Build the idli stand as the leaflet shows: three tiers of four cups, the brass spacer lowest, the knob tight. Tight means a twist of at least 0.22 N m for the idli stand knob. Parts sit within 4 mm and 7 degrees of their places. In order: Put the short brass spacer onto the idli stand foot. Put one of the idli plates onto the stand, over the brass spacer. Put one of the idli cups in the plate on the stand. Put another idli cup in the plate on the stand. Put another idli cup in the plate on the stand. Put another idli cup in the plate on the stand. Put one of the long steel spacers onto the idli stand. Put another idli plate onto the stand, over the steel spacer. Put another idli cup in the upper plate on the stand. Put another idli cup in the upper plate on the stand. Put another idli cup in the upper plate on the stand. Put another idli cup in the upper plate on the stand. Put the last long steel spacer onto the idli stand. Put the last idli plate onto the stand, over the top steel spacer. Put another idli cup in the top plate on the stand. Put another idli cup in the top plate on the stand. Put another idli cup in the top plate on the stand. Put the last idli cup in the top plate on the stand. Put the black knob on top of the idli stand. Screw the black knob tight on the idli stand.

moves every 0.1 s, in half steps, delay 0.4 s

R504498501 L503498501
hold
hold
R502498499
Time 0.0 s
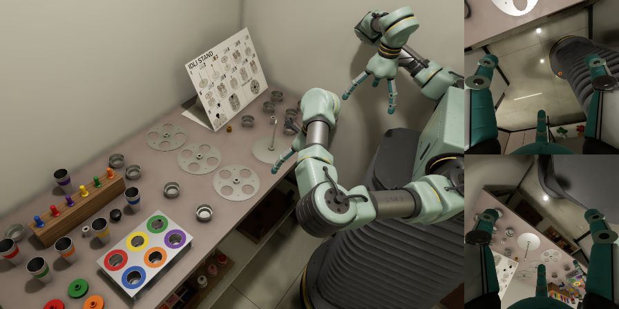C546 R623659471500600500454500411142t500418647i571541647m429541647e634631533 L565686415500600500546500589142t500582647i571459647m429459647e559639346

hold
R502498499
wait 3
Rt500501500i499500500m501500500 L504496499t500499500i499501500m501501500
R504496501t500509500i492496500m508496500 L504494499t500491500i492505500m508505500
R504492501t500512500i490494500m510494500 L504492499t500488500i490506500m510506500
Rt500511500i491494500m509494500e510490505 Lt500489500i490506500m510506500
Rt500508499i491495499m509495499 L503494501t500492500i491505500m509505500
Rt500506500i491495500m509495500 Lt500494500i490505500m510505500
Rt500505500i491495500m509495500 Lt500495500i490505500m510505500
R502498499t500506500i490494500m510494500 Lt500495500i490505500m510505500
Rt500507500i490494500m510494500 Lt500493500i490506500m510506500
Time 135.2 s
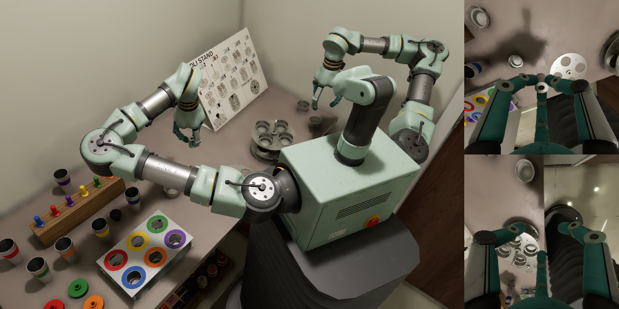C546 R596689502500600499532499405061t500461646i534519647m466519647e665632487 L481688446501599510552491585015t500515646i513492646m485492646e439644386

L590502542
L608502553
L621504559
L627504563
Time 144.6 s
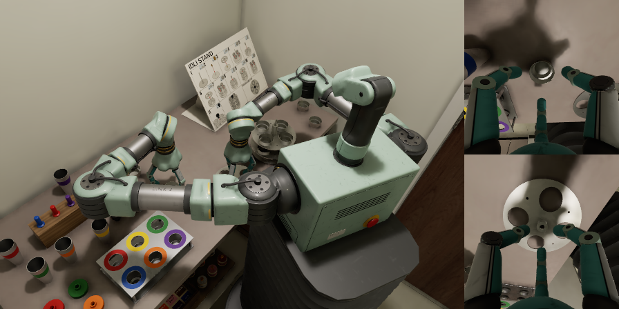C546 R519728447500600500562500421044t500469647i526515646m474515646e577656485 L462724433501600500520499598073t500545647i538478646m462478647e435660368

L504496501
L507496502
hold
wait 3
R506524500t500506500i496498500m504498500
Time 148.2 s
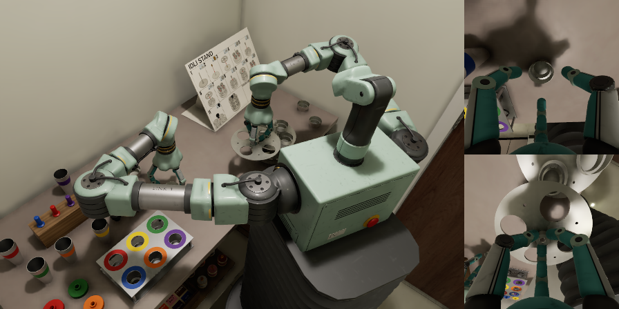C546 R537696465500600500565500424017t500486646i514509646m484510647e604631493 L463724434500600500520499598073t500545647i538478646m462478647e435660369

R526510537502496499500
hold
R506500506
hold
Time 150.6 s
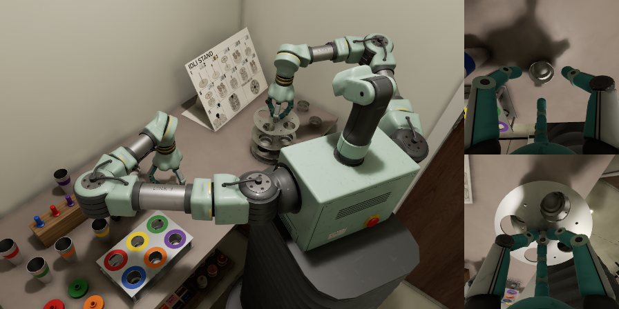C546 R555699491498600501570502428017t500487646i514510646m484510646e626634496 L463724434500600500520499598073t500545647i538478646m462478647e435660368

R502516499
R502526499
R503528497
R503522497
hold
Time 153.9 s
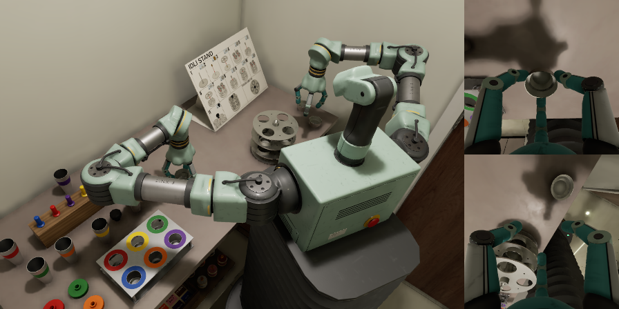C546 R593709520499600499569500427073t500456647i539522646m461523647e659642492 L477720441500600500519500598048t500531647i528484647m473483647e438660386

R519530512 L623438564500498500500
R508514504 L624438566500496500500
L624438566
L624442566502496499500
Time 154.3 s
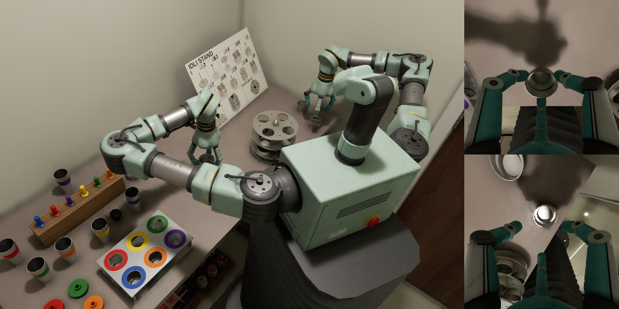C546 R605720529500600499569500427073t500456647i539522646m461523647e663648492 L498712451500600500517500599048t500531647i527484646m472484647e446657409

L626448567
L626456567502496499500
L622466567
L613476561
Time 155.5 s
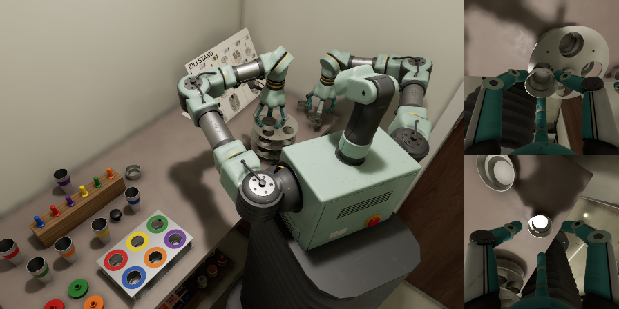C546 R606723531500600500569500427073t500456647i539522646m461523647e663649492 L548696480500600499512501599048t500531647i527484646m472484647e486646447

hold
hold
R497496497 L494498496
hold
R496496495
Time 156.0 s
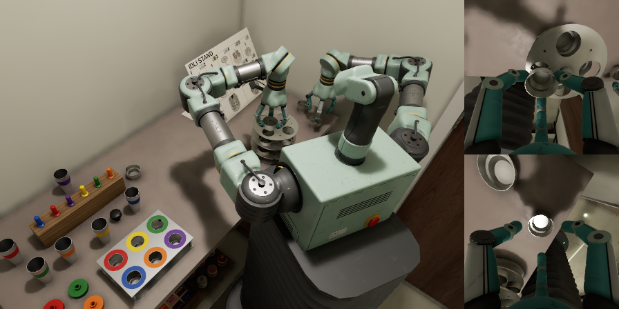C546 R606723531500600500569500427073t500456647i539522646m461523647e663649492 L548696480500600500512500599048t500531647i527484646m472484647e486646447

hold
L499496496
hold
hold
L500516494
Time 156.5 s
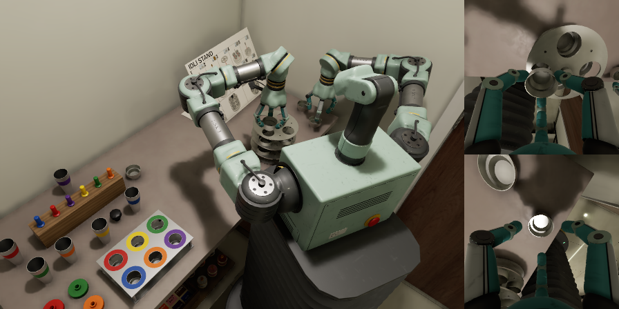C546 R606723530500600500568500427073t500456647i539522646m461523647e663649492 L548696480500600500512500599048t500531647i527484646m472484647e486646447

L499534492
L499544492
L498538494
L499526496
L499516496
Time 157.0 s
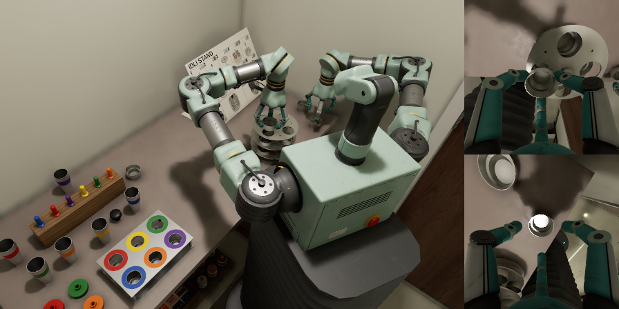C546 R606723530500600500569500427073t500456647i539522646m461523647e663649492 L548698480500600500512500599048t500531647i527484646m472484647e486648447

hold
hold
hold
L499498498
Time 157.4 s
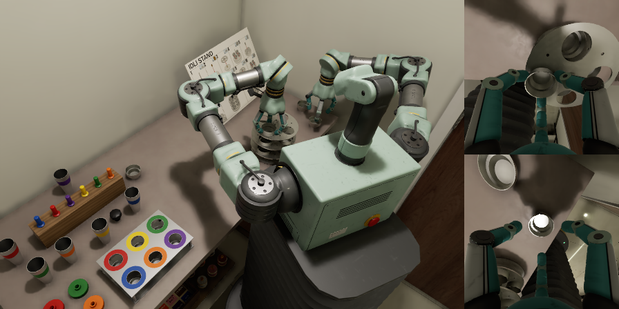C546 R606723530500600500569500427073t500456647i539522646m461523647e663649492 L547703479500600500512500599048t500531647i527484646m472484647e485651447

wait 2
R500532500t500506500i496498500m504497500 Lt500496499i496503499m505504499
R500564500 L499500496t500499500i499500500m501500500
R500574500i496498500m504497500 Lt500502500i501499500m499499500
R499556498t500506499i496498500m505497499 Lt500503500i503499500m498499500
R499530498t500506500i496498500m505497500 L499494498t500504500i504498500m497499500
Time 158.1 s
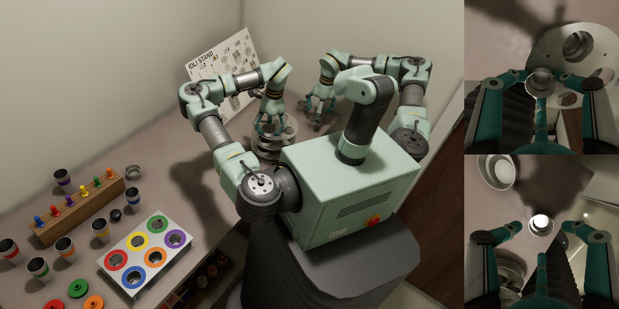C546 R606723530500600500569500427073t500456647i539522646m461523647e663650492 L548704480500600500512500599048t500531647i527484646m472484647e485652447

Rt500506500i496497500m505497500 L499490496t500508500i507496500m493497500
Rt500505500i496497500m504498500 L499476496t500510500i509495500m491495500
Rt500506500i496497500m505498500 L499464496
Rt500506500i496498500m505497500 L494456496
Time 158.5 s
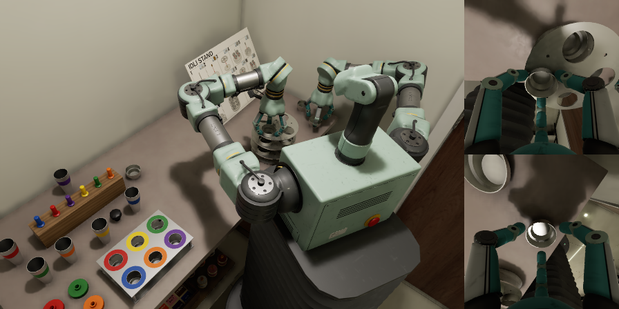C546 R606734531500600499569500427061t500463647i534520647m466519647e662655493 L547704480500600500512500599053t500534647i529483647m470482647e485652447

Rt500501500i499500500m501499500 L485458493502502499500
Rt500504498i495497498m505496498 L461470486500506500500
R499494498t500507497i490494497m509494496 L433484479500508500500
R499482496t500508497m510494496 L403498471500508500500
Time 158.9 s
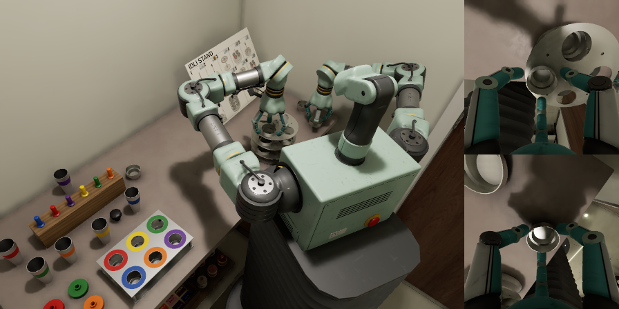C546 R606735531500600500569500427050t500469647i531517647m471517647e662656493 L547701480500600500512500599071t500544647i537478647m462478647e485649447

R496464495 L380510467500510500500
R487440488502498499500 L366518463500510500500e398514424
R477420478502496499500 L361524463500510500500e400520417
R457406462500494500500 L362530465501510502500e404522411
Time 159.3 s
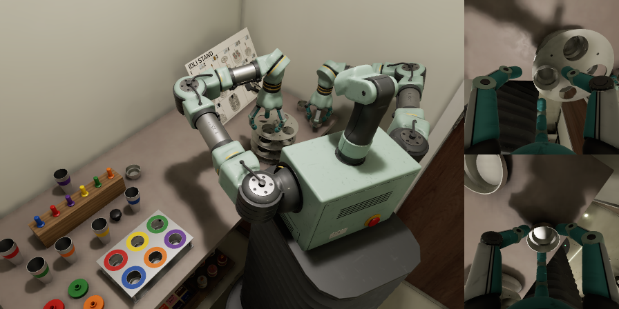C546 R606735531500600499569500427048t500470646i529517646m472516646e662655493 L539697477500600500515500599073t500545647i538478647m461478647e478646443

R438400446500492500500 L360532465501510502500
R423400434499490498500 L361536467501510502500
R416398430499490498500 L360536470500510500500
R411396436499490498500 L360538470500510500500
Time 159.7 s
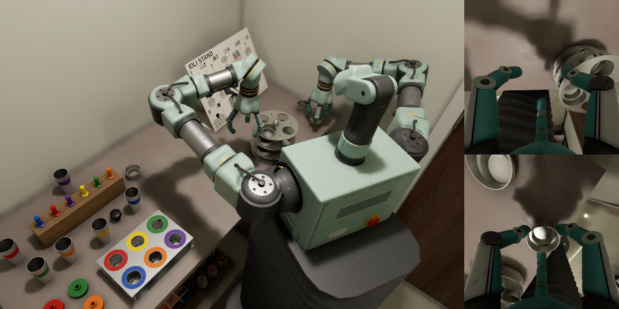C546 R604726529500600500569500428048t500470646i529517646m472516646e662650492 L520700473501600500520500598073t500545647i538478647m461478647e461648429

R411398441500490500500 L360536472500510500500
R403408441500490500500 L362536471500510500500
R397424437498492501500 L362534471501510502500
R394448434498492501500 L361532469501510502500
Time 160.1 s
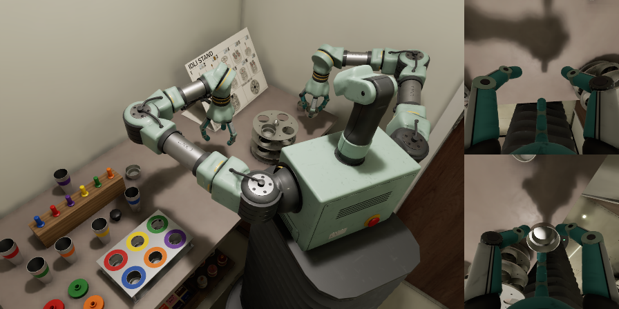C546 R592710520500600500573500432048t500470646i529517646m472516646e656641493 L498706468500600500526500597073t500545647i538478647m461478647e449651414

R401472436498492501500 L360530470501510502500
R421492445500490500500 L359526468500510500500
R445506458500490500500 L361524467500510500500
R470508475 L363524466501510502500
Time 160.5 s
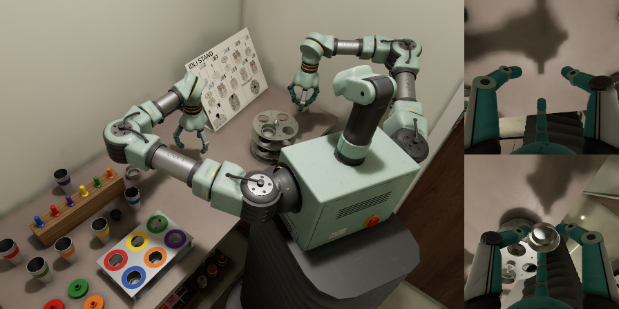C546 R576696510500600500576500435048t500470646i529517646m472516646e643633495 L476712464500600500531499595073t500545647i538478647m461478647e442653399

R487506488i491493497m509495497 L365522468501510502500
L371522467501510502500
L383522470501510502500
L406522476501510502500
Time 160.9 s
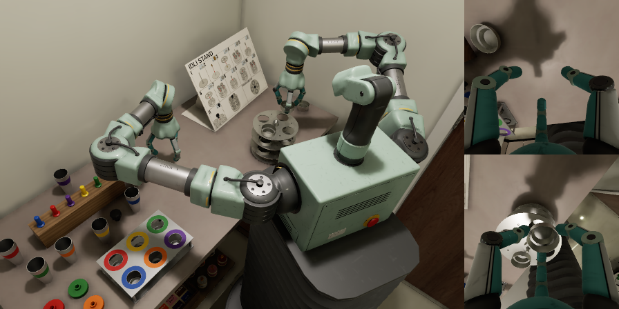C546 R564695502501600500580499439048t500470646i529517646m472516646e633632496 L453717459501600500536499593073t500545647i538478647m461478647e438655388

L434522481501510502500
L462514490
hold
hold
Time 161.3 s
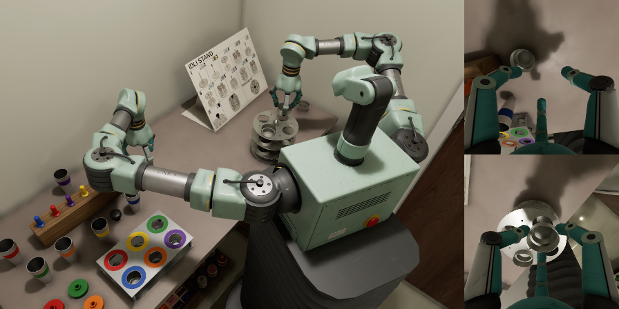C546 R562696501501600500580500440048t500470646i530516646m472516646e633632496 L431721453501600501542499591073t500545647i539478647m461478647e437656383

hold
hold
hold
hold
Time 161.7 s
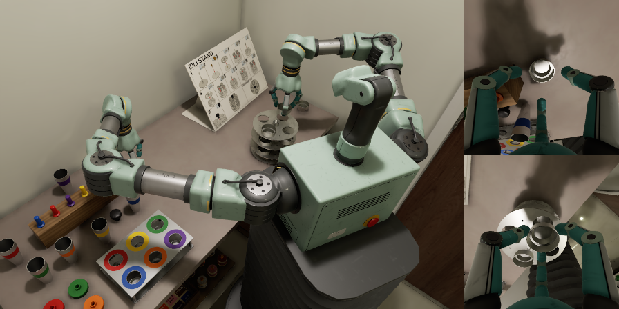C546 R562696501501600500580500440048t500470646i530516646m472516646e633632496 L426723452500600501545499590073t500545647i538478647m461478647e437657382

R504498501 L506496500
hold
R506498500
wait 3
R504516499
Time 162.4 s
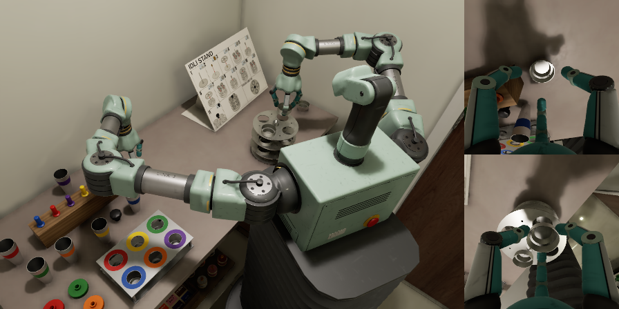C546 R563696502501600500580500440048t500470646i530516646m472516646e633633496 L426723452500600501545499590073t500545647i538478647m461478647e437657382

R506532498i490495497
R506542498
R506536498 L504496499
R504524499
R503516497501500502500
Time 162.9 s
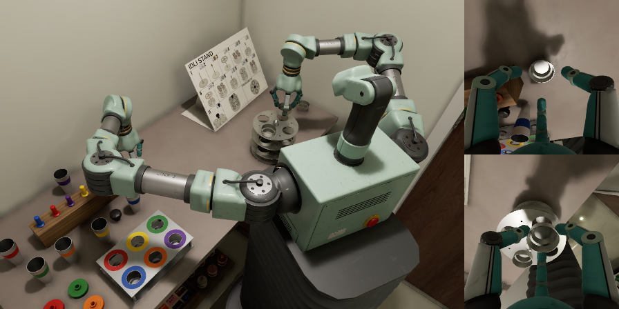C546 R563697502500600500580500440048t500470646i530516646m472516646e633634496 L426723452500600501545499590073t500545647i538478647m461478647e437657382

hold
hold
R502498499
hold
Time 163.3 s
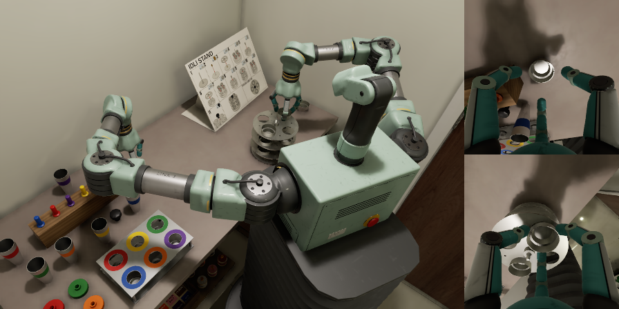C546 R563703502500600500580500440048t500470646i529517646m472516646e633637497 L426723453500600501545499590073t500545647i538478647m461478647e437657382

hold
R502498499t500504499i495497499m504497499 L502532499t500495500i496503500m505503500
R502500499t500501500i499500500m501500500 L501564502498500501500
Rt500498500i501501500m499501500 L500572500t500495500i496502500
Rt500497500i503501500m498501500 L500556500t500495500i495502500m505503500
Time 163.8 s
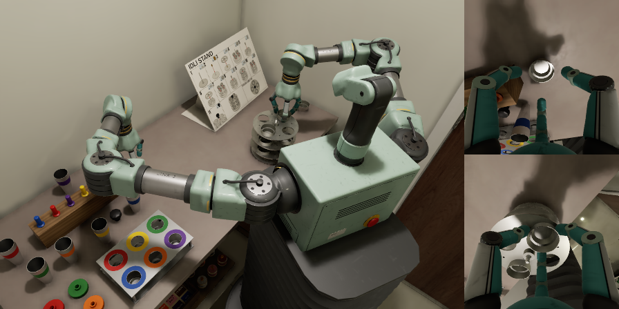C546 R563704502500600500580500440048t500470646i529517646m472516646e634637497 L426723452500600501545499590073t500545647i538478647m461478647e437657382

R504496499t500496500i503502500m497502500 L502530499t500495500i495502500m505503500
R503490497t500491500i507504500m493504500 Lt500494500i496503500m505503500
R505476496t500488500i508505500m492505500 Lt500494500i496503500m505503500
R504462499i506503500m493504500 Lt500494500i496503500m505503500
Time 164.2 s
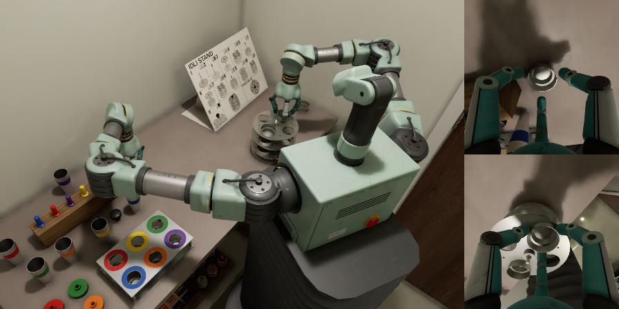C546 R563704502500600500580500440053t500467647i531518647m470517646e633638497 L426734453500600500545500590061t500538647i534481647m467481647e437661384

R506452506500498500500 Lt500494500i495502500m505503500
R514450516499494498500 Lt500498499i498501499m503502499
R529462540499490498500 Lt500495498i494503498m507504497
R548476568499490498500 L502494499t500492497i490506496m511506495
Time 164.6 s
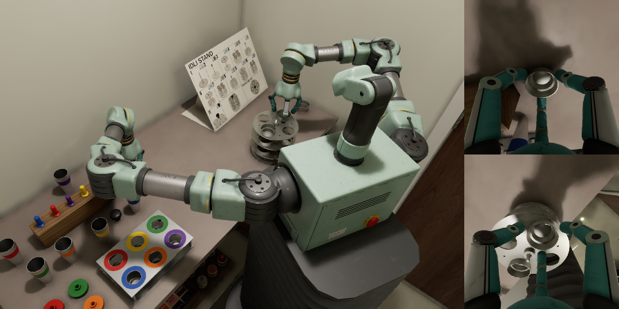C546 R563701502500600500580500440070t500457647i538522647m463522646e634636497 L426735453500600500545500590051t500532647i530483647m471483647e437662384

R563496594499488498500 L504482499
R574514612499488498500 L506466500i490506497
R576536617499488498500 L514456503i490505497m510506497
R575552615501488497500 L527454510
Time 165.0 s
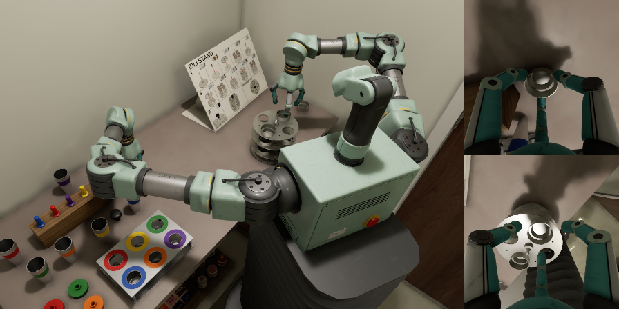C546 R566695507501600500582499443073t500455647i539522647m462523646e636632495 L425735453500600500544500590048t500531647i529484646m473484647e437662384

R571568610501488497500 L553454523
R569576609501488497500 L580454535
R567582610501488497500 L604452548
R565578611501486497500 L621454552
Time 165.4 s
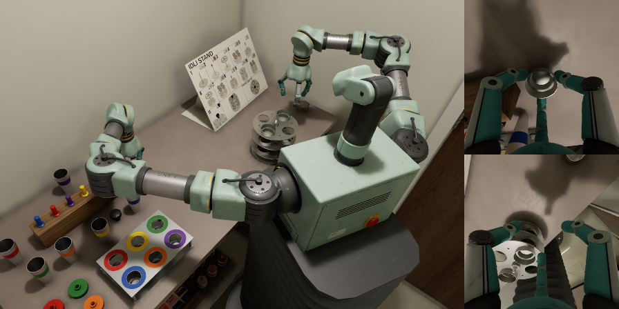C546 R577700525502600499586498449073t500455647i539522647m462523646e641635496 L427730453500600500544500590048t500531647i529484646m473484646e437660384

R564570607503486497500 L628454556
R559560598503486497500 L632454555
R547548577503488497500 L632452555
R534538554501488497500 L632452553
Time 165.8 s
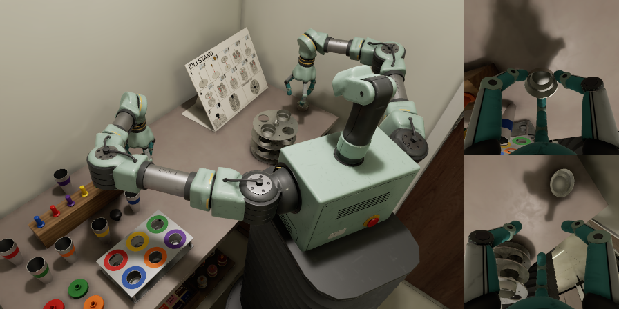C546 R588712543503600499589497455073t500455647i539522647m462523646e639643498 L441723460500600500544500590048t500531647i529484646m473484646e438657389

R521522529 L632452553
R510510511 L633452550499500498500
R504502501502498499500 L632450548
L632448548
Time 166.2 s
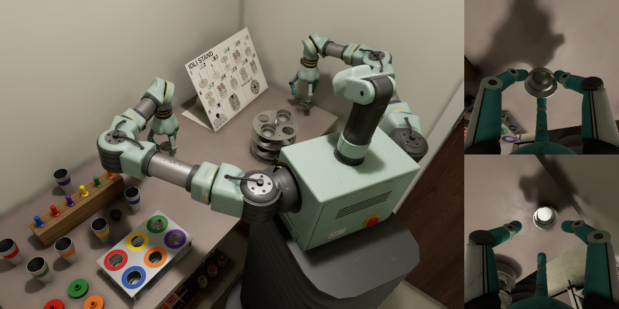C546 R596721557505600500592495461073t500455647i539522647m462523646e632651499 L462716470499600500545500590048t500531647i529484646m473484646e442654401

L633450546
L633450546
L634452543
L634454543
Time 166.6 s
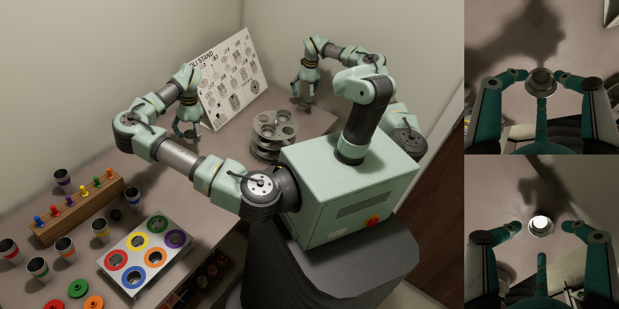C546 R597723559505600500593495463073t500455647i539522647m462523646e631652499 L482709478500600500545500590048t500531647i529484646m473484646e450650415

L636456542
L636460542
R501496496 L638466542
L638472540
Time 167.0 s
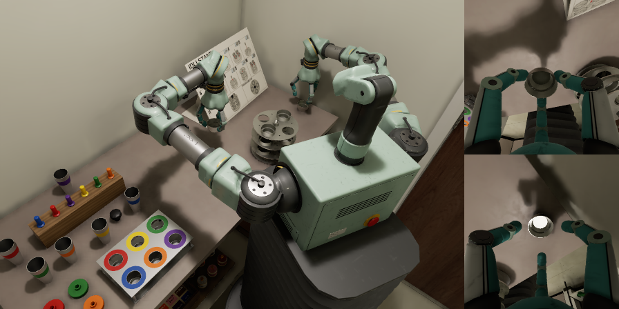C546 R597723559505600500593495463073t500455647i539522647m462523646e631652499 L504701486500600499545501590048t500531647i529484646m473484646e462646429

L632478538e611498566
L620486533502500499500
L594496526
L568504518
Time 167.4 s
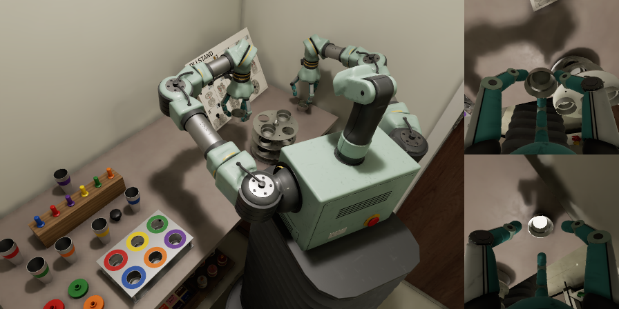C546 R597723559505600500593495463073t500455647i539522647m462523646e631652499 L526696493500600499545501590048t500531646i529484646m473484646e478642442

L537506508
L518504502
hold
L501498497
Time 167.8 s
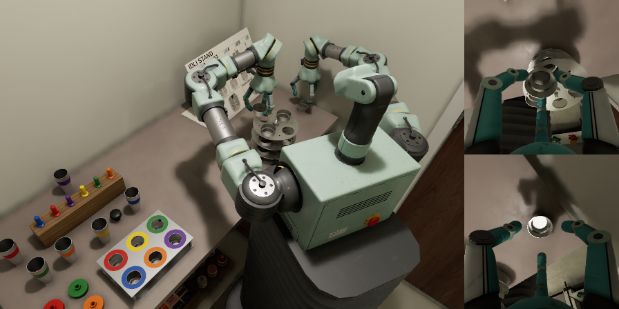C546 R597723559505600500593495463073t500455647i539522647m462523646e631652499 L542695498500600499545500590048t500531647i529484646m473484646e492642449

hold
hold
hold
hold
R498496494 L496498495
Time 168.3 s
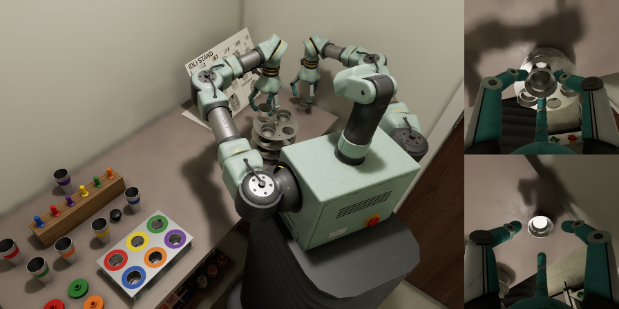C546 R597723559505600500593495463073t500455647i539522647m462523646e631652499 L545696499500600500545500590048t500531646i529484646m473484646e494642450

R497496492 L494498494
hold
hold
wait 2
L501518496
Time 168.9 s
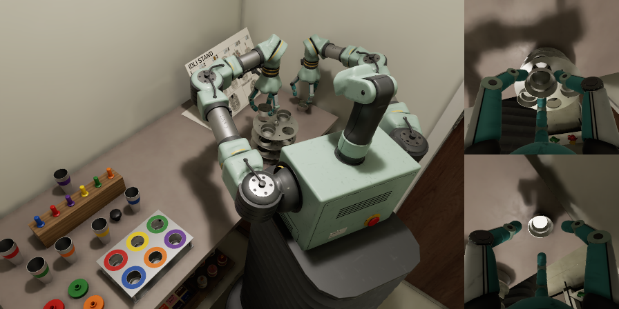C546 R597723559505600500593495463073t500455647i539522647m462523646e631652499 L544696499500600500545500590048t500531646i529484646m473484646e493643450

L502536495500502500500
L501544496
L501536496t500492497m510505497
L499524498
L499516496
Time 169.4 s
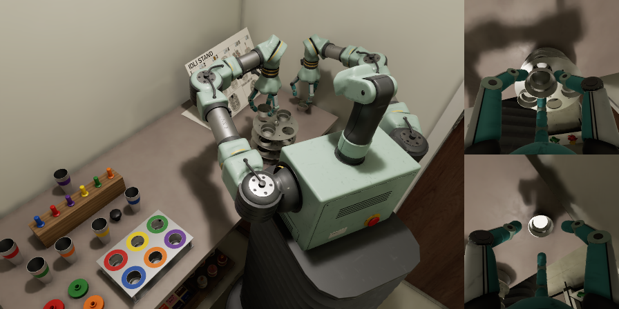C546 R597723559505600500593495463073t500455647i539522647m462523646e631652499 L544698499500600500545500589048t500531647i529484646m473484646e493644450

hold
L499502496
hold
hold
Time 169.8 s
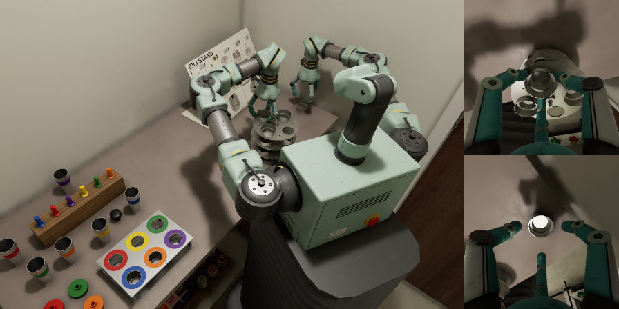C546 R597723559505600500593495463073t500455647i539522647m462523646e631652499 L545703499500600500545500589047t500530646i529484646m473484646e493648451

R501532496t500505500i496498500m504497500 Lt500496499i495503499m505503499
R502564495 L499500496t500500501i499500500m501500500
R502574495t500505500i496498500m504497500 Lt500502500i501499500m499499500
R502556495t500505500i496498500m504498500 Lt500503500i502499500m498499500
R501530496t500505500i496498500m504498500 L499496498t500504500i503498500m497498500
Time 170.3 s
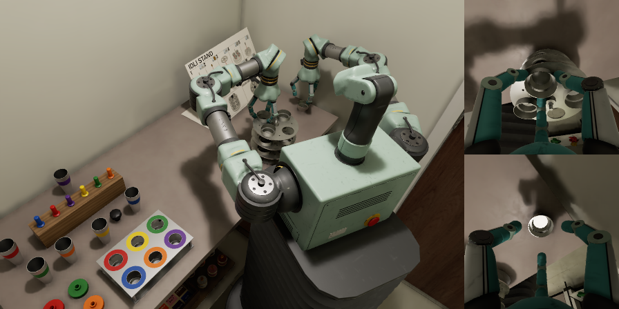C546 R597724559505600500593495463072t500456647i539522647m462522646e631652499 L545704499500600500545500589048t500530646i529484646m473484647e493648451

R500512494t500505500i496498500m504498500 L499490496t500505500i505497500m495497500
Rt500505500i496497500m504498500 L501476496t500505500i503498500
Rt500505500i496497500m504498500 L499464496
Rt500505500i496497500m504498500 L495456493500498500500
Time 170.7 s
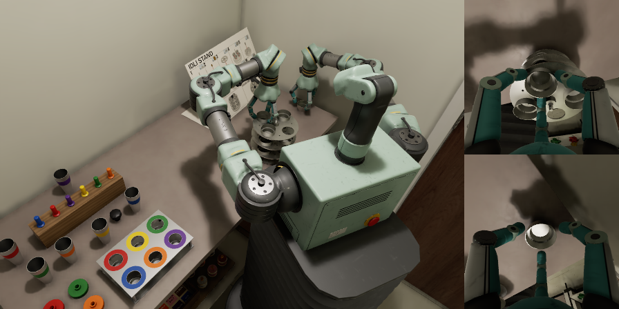C546 R597734559505600500593495463060t500462647i534519647m467519647e630659500 L545704499500600500545500589053t500534646i531482647m470483647e493648451

Rt500505500i495498500m504497500 L488456485500496500500
Rt500501500i498499500m501499500 L470466468500492500500
R498494494t500504498i494497498m505497498 L448476449500488500500
R498480494t500508497i490494496m510494496 L423486428500486500500
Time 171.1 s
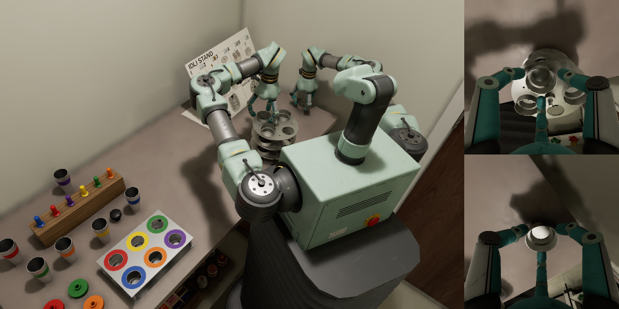C546 R597735559505600500593495463050t500468647i530517647m471517647e630659500 L544700499500600500545500589062t500539647i534481647m466480647e493645450

R497466492502498499500m511494496 L405492413500486500500
R495452485502488499500 L395496404500486500500e388514430
R491446469500476500500m510495497 L391498399500486500500e386518420
R480440445500464500500 L391500399500486500500
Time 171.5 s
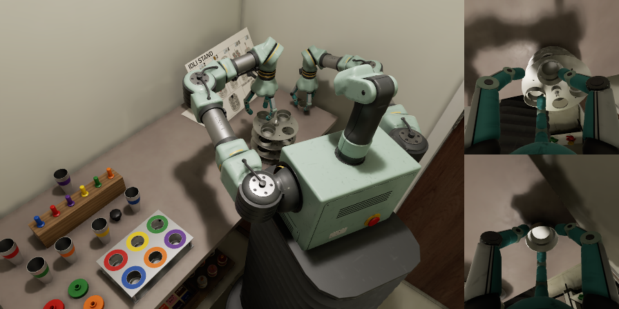C546 R597735559505600500593495463048t500469646i528516647m472516646e630659500 L538696493500600500540500592062t500539647i534481647m466480647e485643446

R472434421500456500500 L390500399498486501500
R462428401500452500500 L388500400498486501500
R458424390500450500500 L388502400498486501500
R458422383500448500500 L386502403500486500500
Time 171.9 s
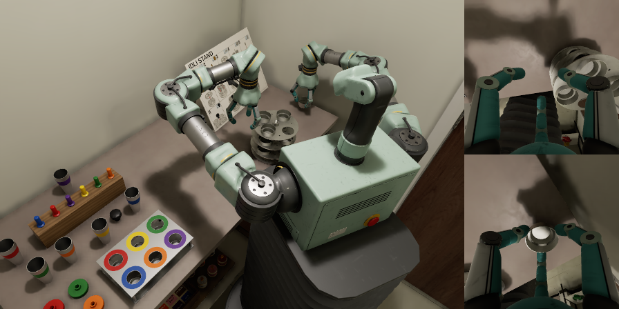C546 R595727555505600501596495473047t500469646i528516646m472516646e635653499 L521696477500600501533499594062t500539647i534481647m466480647e466645433

R460420383500448500500 L385502405500484500500
R463416384498448501500 L385502405500484500500
R466412387497448499500 L384504408498486501500
R467410389497448499500 L385506410498486501500
